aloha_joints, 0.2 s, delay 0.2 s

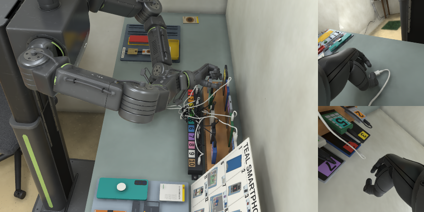R joints 91 22 -121 103 -21 -55 37, 611 20 234, 98 -12 -14, 12 99 0, 9, tips 14 24 90, 15 55 91, 5 36 63, -8 34 56, -18 33 50. L joints 60 35 -100 102 100 -53 -53, 305 37 15, -24 9 -97, 38 93 -1, 8, tips 14 -25 90, 15 -54 91, 5 -37 61, -8 -34 55, -18 -33 49. Torso joints 791. Base. Camera 492 -991 1109, -7 70 -71, 99 11 0
[1.054, 0.603, -1.749, 1.783, 1.751, -0.927, -0.917, 0.10, 0.014, -0.025, 0.090, 0.015, -0.054, 0.091, 0.005, -0.037, 0.061, -0.008, -0.034, 0.055, -0.018, -0.033, 0.049, 1.591, 0.378, -2.110, 1.797, -0.363, -0.951, 0.647, 0.11, 0.014, 0.024, 0.090, 0.015, 0.055, 0.091, 0.005, 0.036, 0.063, -0.008, 0.034, 0.056, -0.018, 0.033, 0.050, 0.791, 0.000, 0.000, 0.000]

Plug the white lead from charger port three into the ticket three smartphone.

[1.047, 0.579, -1.760, 1.759, 1.726, -0.965, -1.031, 0.15, 0.014, -0.023, 0.090, 0.014, -0.057, 0.091, 0.005, -0.037, 0.062, -0.008, -0.033, 0.056, -0.018, -0.033, 0.049, 1.591, 0.378, -2.110, 1.797, -0.363, -0.951, 0.647, 0.10, 0.014, 0.024, 0.091, 0.014, 0.054, 0.091, 0.005, 0.037, 0.062, -0.008, 0.034, 0.055, -0.018, 0.033, 0.049, 0.791, 0.000, 0.000, 0.000]
